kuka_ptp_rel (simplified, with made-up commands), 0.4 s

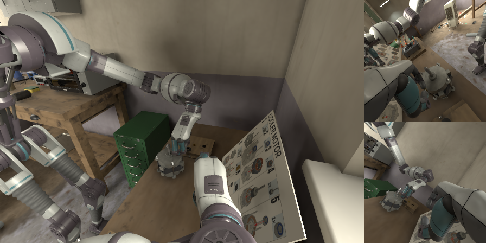R joints 76 30 -42 71 119 -80 -76, 771 -64 169, -9 56 -82, -14 81 57, 19, tips 24 31 133, 25 86 135, 8 54 93. L joints 69 43 -48 101 89 -81 -55, 644 143 79, 1 3 -100, 15 99 3, 0, tips 24 -44 133, 27 -71 135, 9 -56 78. Torso joints 458. Base. Camera 810 -360 535, -27 82 -51, 96 28 -4

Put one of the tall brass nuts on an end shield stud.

R: PTP_REL {A1 0.00, A2 -0.01, A3 0.01, A4 -0.07, A5 0.02, A6 -0.04, A7 -0.05}
L: PTP_REL {A1 -7.79, A2 4.56, A3 3.56, A4 12.20, A5 -23.91, A6 12.15, A7 44.90}
L: GRIP(4.4)
L: SET_thumb({thumb_x -0.1, thumb_y 1.6, thumb_z 0.1})
L: SET_index({index_x -1.0, index_y -3.6, index_z 0.0})
